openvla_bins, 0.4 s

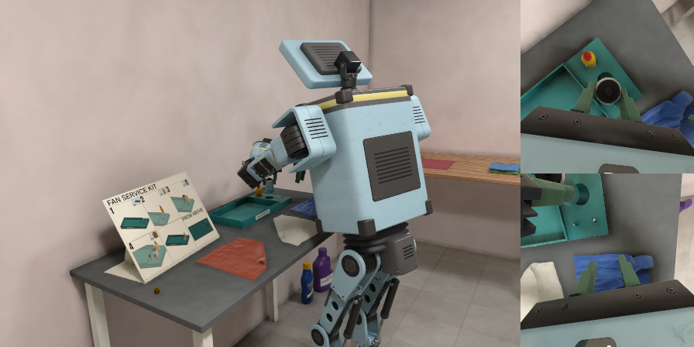R 190 27 1992, -13 93 35, 50 -24 83, 39. L 44 41 2022, -1 79 61, 100 -5 7, 41. Base. Camera 635, -4 -97 -24

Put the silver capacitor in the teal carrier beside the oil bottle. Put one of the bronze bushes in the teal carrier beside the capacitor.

130 128 127 128 127 128 91 130 138 136 128 128 128 88 128 128 128
